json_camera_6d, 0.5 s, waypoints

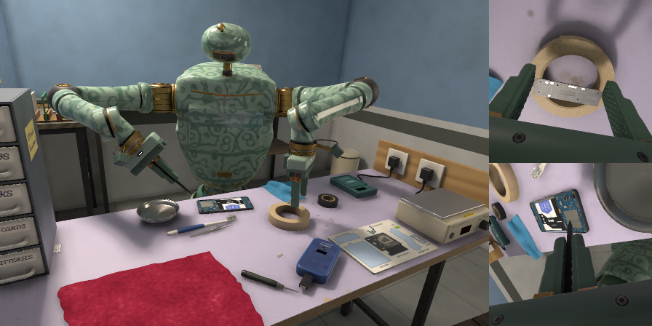R -197 40 809, 68 66 32, -73 67 15, 5. L 146 90 789, -1 95 31, -42 28 -86, 70. Base. Camera 419, 5 -94 -34
{"right": {"position": [-0.197, 0.040, 0.809], "rotation": [0.113, 0.335, -0.935, -0.727, 0.670, 0.152], "gripper": 0.005}, "left": {"position": [0.146, 0.090, 0.789], "rotation": [0.909, 0.139, -0.394, -0.417, 0.281, -0.864], "gripper": 0.070}, "base": [0.000, 0.000, 0.000]}

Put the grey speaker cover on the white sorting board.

{"right": {"position": [-0.197, 0.040, 0.809], "rotation": [0.113, 0.335, -0.935, -0.727, 0.670, 0.152], "gripper": 0.000}, "left": {"position": [0.250, 0.129, 0.716], "rotation": [0.525, 0.207, -0.825, -0.851, 0.139, -0.507], "gripper": 0.069}, "base": [0.000, 0.000, 0.000]}
